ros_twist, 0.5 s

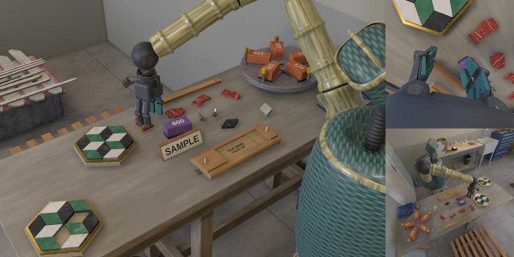R 731 -189 124, -1 0 -100, -17 -99 0, 65. Base. Camera 233 954 1039, 23 -75 -62, -96 -29 0

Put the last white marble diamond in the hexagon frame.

twist: {linear: {x: 0.000, y: 0.000, z: 0.000}, angular: {x: 0.00, y: 0.00, z: 0.00}}
gripper: {position: 0.065}
cmd_vel: {linear: {x: -0.043, y: 0.006}, angular: {z: -0.554}}
